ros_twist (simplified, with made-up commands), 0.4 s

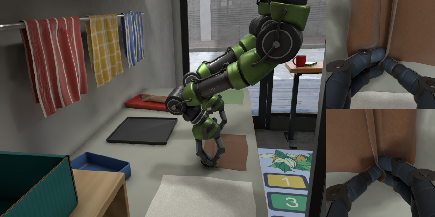R 310 -125 24, -13 0 -99, 99 1 -13, 0, tips 0 -6 146, 12 4 147, -12 6 148. L 312 129 24, -14 -1 -99, -99 -1 14, 0, tips 0 9 145, 12 -3 147, -12 -2 146. Base. Camera 240 981 515, 24 -91 -33, -97 -24 -6

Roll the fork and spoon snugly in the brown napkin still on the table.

right_twist: {linear: {x: -0.028, y: 0.001, z: -0.001}, angular: {x: 0.00, y: 0.00, z: 0.00}}
right_gripper: {position: 0.003}
right_thumb: {thumb_x: 0.000, thumb_y: -0.052, thumb_z: 0.014}
right_index: {index_x: 0.000, index_y: 0.044, index_z: 0.010}
right_middle: {middle_x: 0.000, middle_y: 0.045, middle_z: 0.010}
left_twist: {linear: {x: -0.027, y: 0.001, z: -0.003}, angular: {x: 0.00, y: 0.00, z: 0.00}}
left_gripper: {position: 0.008}
left_thumb: {thumb_x: 0.000, thumb_y: 0.042, thumb_z: 0.015}
left_index: {index_x: 0.000, index_y: -0.051, index_z: 0.011}
left_middle: {middle_x: 0.000, middle_y: -0.046, middle_z: 0.011}
cmd_vel: {linear: {x: 0.000, y: 0.000}, angular: {z: 0.000}}
